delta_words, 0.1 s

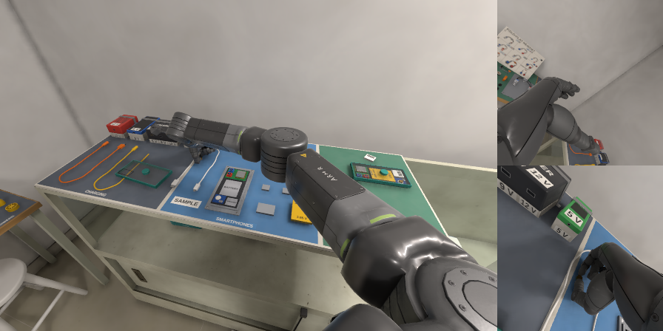R -177 471 620, 1 100 2, 20 -2 98, 1, tips 17 34 106, 19 57 108, 7 44 73, -10 40 65, -21 39 59. L -564 93 59, 9 1 100, 100 4 -9, 96, tips 15 12 123, 21 -106 124, 4 -106 125, -13 -107 122, -28 -104 102. Base. Head -32 39. Camera 469, 0 63 78, 100 0 0

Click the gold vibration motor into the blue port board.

R right 0 close 1t501504498i501496498m500500497r500500497l501500497 L right 0 tipaway 0 B500500500 E500500
